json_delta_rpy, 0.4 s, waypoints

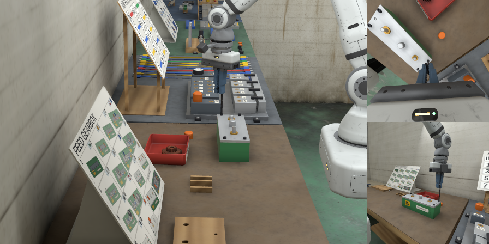R 476 -159 155, 0 0 -100, 85 -52 0, 6. Base. Camera 408 1660 672, 9 -94 -33, -99 -10 1

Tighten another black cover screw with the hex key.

{"arm": {"position": {"x": 4.1, "y": -4.6, "z": -0.1}, "rotation": {"roll": 0.0, "pitch": 0.0, "yaw": -24.5}, "grip": 0.00}, "base": {"forward": -0.2, "left": 0.0, "turn_left": 0.0}}
